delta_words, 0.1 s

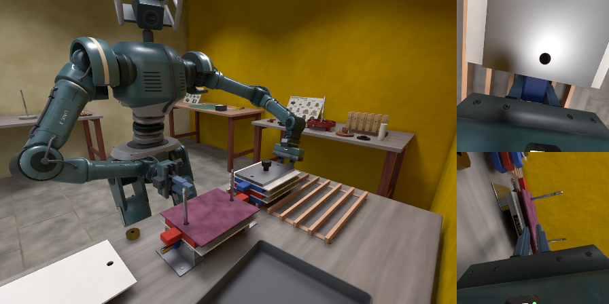R -114 320 599, 80 9 -59, 7 -100 -5, 14. L 223 367 819, -19 96 -19, -70 0 71, 32. Base. Camera 406, 0 31 95, 100 -2 0

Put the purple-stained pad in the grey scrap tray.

R left 10 down 5 near 13 tipnear 1 cw 6 tipright 4 L down 2 near 1 ccw 1 close 32
